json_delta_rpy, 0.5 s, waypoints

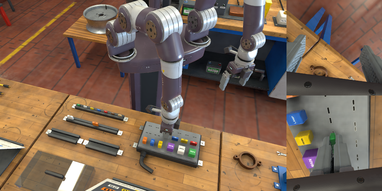R 397 -83 76, 0 0 -100, -83 55 0, 8. L 318 253 216, 0 0 -100, 0 100 0, 94. Base. Camera 816 -319 855, -64 20 -74, 29 96 0

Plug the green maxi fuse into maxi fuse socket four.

{"right": {"position": {"x": -0.3, "y": -0.3, "z": -12.6}, "rotation": {"roll": 0.1, "pitch": -0.1, "yaw": 0.0}, "grip": 0.00}, "left": {"position": {"x": 0.2, "y": 0.1, "z": -0.1}}}
